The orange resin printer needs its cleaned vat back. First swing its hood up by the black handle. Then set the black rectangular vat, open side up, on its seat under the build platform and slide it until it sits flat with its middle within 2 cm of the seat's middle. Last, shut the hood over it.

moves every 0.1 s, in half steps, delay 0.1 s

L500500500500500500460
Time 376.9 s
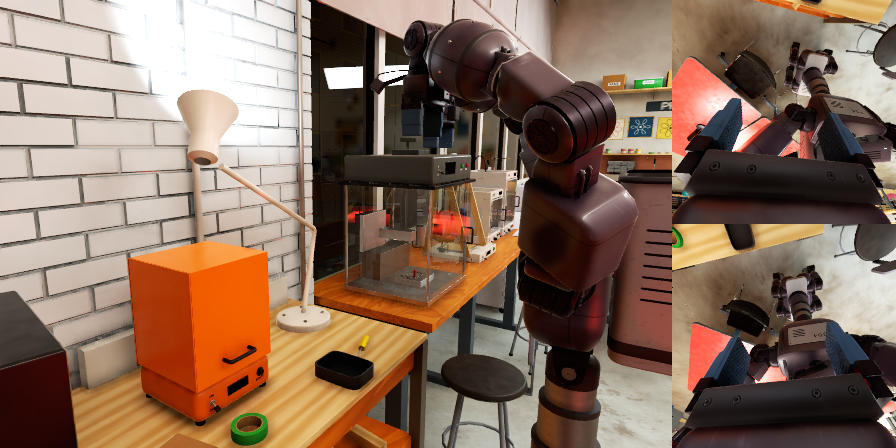C510 R567498541500600500557500582094e641474583 L544492477501600500557500582094e585489414

L496504500502500501460
L489510499505502503460e483514486
L477522496513502505500e462534469
L460534494523504508460e452550455
L445546492530504512463e448564445
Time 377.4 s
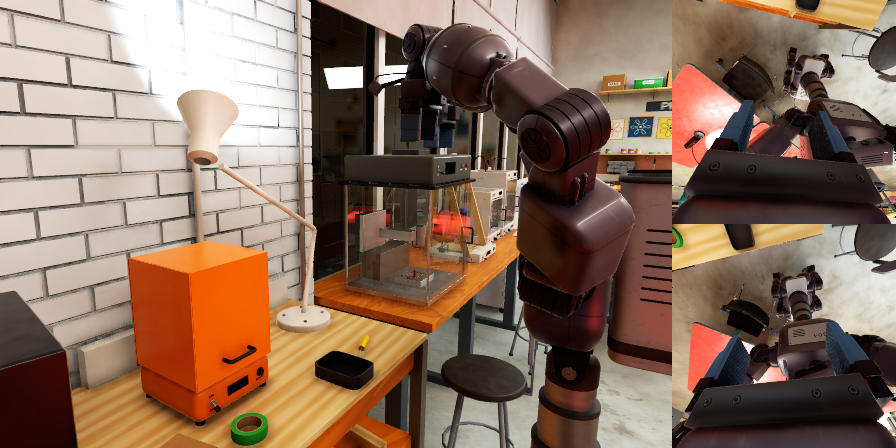C510 R567498541500600500557500582094e641474583 L541495477498600506558496582061e581492411

L433554492534504512500
L426560497537502512500
L418564502539500513500
L414568509538494510500
L412570514536490506500
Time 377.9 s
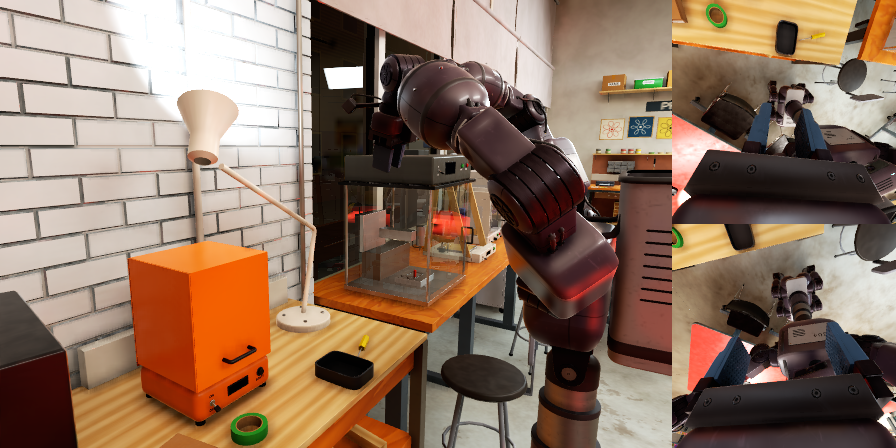C510 R567498541500600500557500582094e641474583 L523510476488592536561478577032e567512397

L413570520534484501500
L415572525533478498500
L422574525530474496500
L428576522528472495500
L437578517528470495500
